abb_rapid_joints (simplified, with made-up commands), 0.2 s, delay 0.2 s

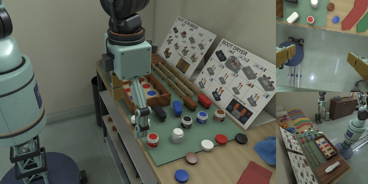R joints 55 30 117 0 33 -55, 407 -535 1083, 0 0 -100, 0 -100 0, 176. Torso joints 222. Base. Camera 230 -1028 1525, 32 76 -56, 92 -39 0
MoveAbsJ [54.8,29.8,117.3,-0.2,33.0,-54.6], v10, fine, tool0;
g_MoveTo 175.9;
Set_torso [222.2];
Set_base [0.0,0.0,0.0];

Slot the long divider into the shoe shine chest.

MoveAbsJ [52.8,29.6,117.7,-0.1,32.7,-55.3], v150, fine, tool0;
g_MoveTo 135.9;
